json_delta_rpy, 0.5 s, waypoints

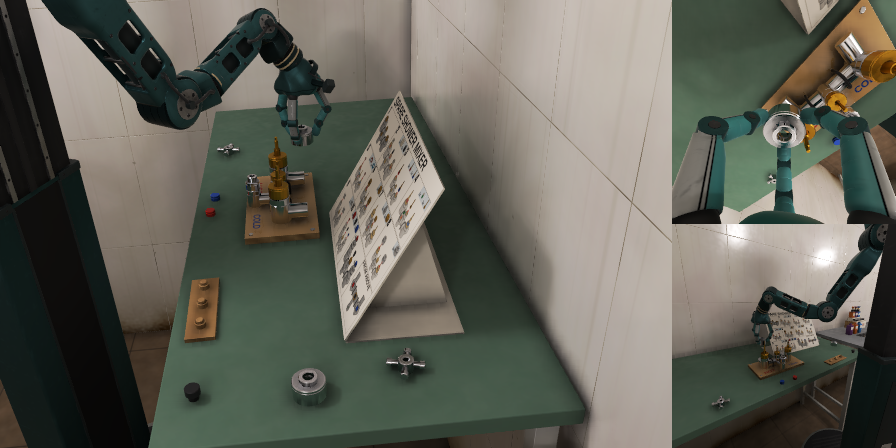R 234 461 999, 1 1 -100, -80 -60 -1, 44, tips 0 -29 152, 27 15 152, -26 15 152. Base. Camera 776 -772 1544, -31 81 -50, 94 33 -5

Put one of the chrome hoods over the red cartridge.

{"arm": {"position": {"x": -55.6, "y": -14.7, "z": 25.3}, "rotation": {"roll": -0.5, "pitch": 0.6, "yaw": 2.5}, "grip": 0.20, "thumb": {"thumb_x": 0.0, "thumb_y": 12.9, "thumb_z": -4.5}, "index": {"index_x": -17.1, "index_y": -9.5, "index_z": -6.5}, "middle": {"middle_x": 17.3, "middle_y": -9.6, "middle_z": -7.3}}, "base": {"forward": 0.2, "left": 0.0, "turn_left": 0.0}}
